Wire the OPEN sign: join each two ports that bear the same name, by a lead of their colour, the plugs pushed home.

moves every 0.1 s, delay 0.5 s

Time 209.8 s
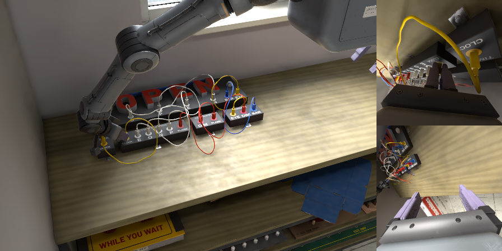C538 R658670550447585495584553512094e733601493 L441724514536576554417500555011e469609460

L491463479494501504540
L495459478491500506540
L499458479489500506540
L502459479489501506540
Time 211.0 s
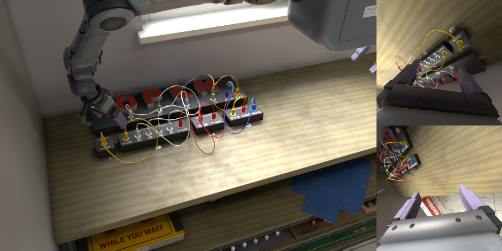C538 R658670549447585495584553512094e733600493 L437690495522592534416500555093e460570435

L500500500
hold
hold
hold
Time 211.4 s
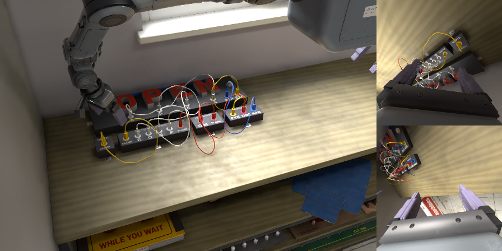C538 R658670550447585495584553512094e733601493 L437687494520593530417500556093e461567433

hold
hold
hold
hold
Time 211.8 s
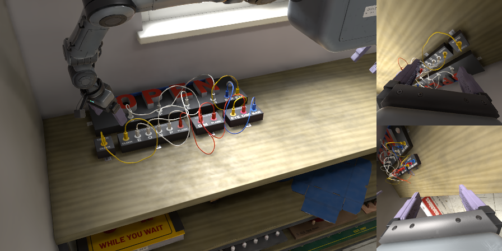C538 R658670550447585495584553512094e733600493 L437687494520593531417500556093e461567433

hold
hold
hold
hold
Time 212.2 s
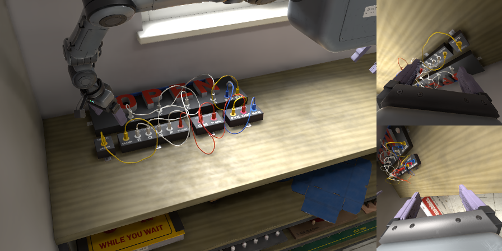C538 R658670550447585495584553512094e733600493 L437687494520593531417500556093e461567433

done
